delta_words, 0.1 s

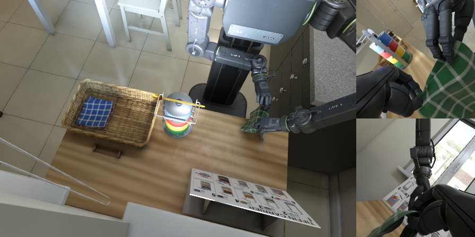R 424 934 492, 4 75 -66, 4 -67 -74, 0, tips 13 35 103, 20 47 104, 6 47 104, -8 36 47, -18 35 43. L 405 951 400, -4 100 0, 95 4 -31, 0, tips 13 -36 102, 19 -49 104, 5 -49 103, -9 -36 47, -18 -35 43. Base. Camera 1069, 4 91 42, 100 -4 0

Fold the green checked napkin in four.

R up 21 near 2 tipaway 0 open 1t500503499i500497499m500498499r500500500l500500500 L left 1 up 20 near 2 tipaway 0 close 1t501499500i501501500m500501500r500500500l501501501
